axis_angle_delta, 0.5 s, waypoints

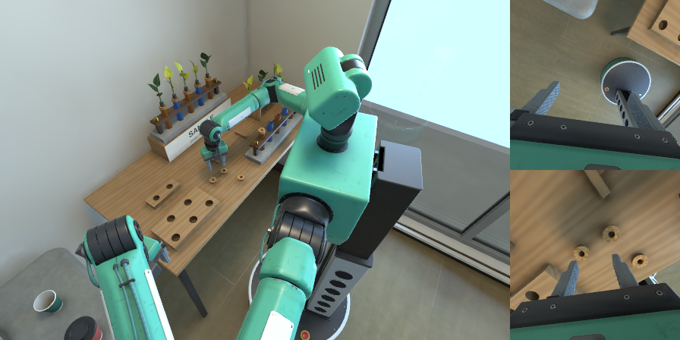R 520 -169 944, -1 1 -100, -68 -73 0, 54. L 365 433 1222, 0 0 -100, 0 -100 0, 110. Base. Camera 66 548 1852, 23 -62 -75, -94 -35 0

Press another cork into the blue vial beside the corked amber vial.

right position: 1.5 2.7 -5.7; rotation: -0.29 -0.95 -0.14 1.2
left position: 0.0 0.0 0.0
base: 0.0 0.0 0.0
